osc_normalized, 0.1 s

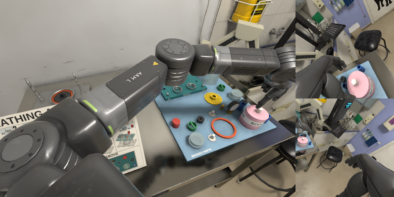R 367 -390 481, 0 0 -100, 100 0 0, 96, tips 15 -12 123, 21 106 124, 4 106 125, -13 107 122, -28 104 102. L 652 -52 150, 2 3 -100, -94 34 -1, 76, tips 15 -1 125, 24 -92 126, 6 -92 126, -10 -40 66, -21 -39 59. Base. Head 41 45. Camera 62 46 552, 53 47 -71, 66 -75 -1

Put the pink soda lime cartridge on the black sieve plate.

[-0.011, 0.009, 0.005, 0.000, 0.000, 0.000, -1.00, 0.000, 0.000, 0.000, 0.000, 0.000, 0.000, 0.000, 0.000, 0.000, 0.000, 0.000, 0.000, 0.000, 0.000, 0.000, -0.010, 0.007, 0.005, 0.000, 0.000, 0.000, -0.59, 0.000, 0.000, 0.000, 0.000, 0.000, 0.000, 0.000, 0.000, 0.000, 0.000, 0.000, 0.000, 0.000, 0.000, 0.000, -0.005, 0.002, 0.001, 0.000, 0.000]
